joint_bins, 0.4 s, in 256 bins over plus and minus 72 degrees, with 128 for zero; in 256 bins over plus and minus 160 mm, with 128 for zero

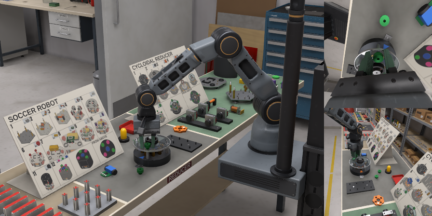R joints -42 29 99 0 52 -82, 410 316 93, 0 0 -100, 83 55 0, 30. Torso joints 490. Base. Camera -544 1677 899, 51 -78 -37, -84 -54 -2

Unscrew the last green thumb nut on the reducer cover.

128 128 128 128 128 219 80 128 128 128 128
